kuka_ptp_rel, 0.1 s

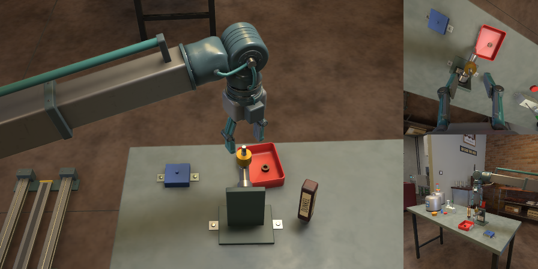R joints -43 98 204 204 0 -98 76, 681 585 197, 0 0 -100, 55 83 0, 54. Torso joints 595. Base. Camera 973 -19 919, -38 58 -72, 87 49 -7

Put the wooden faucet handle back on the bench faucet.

PTP_REL {A1 0.64, A2 0.42, A3 6.0, A4 6.0, A5 0.04, A6 -0.42, A7 -11.43}
GRIP(55.2)
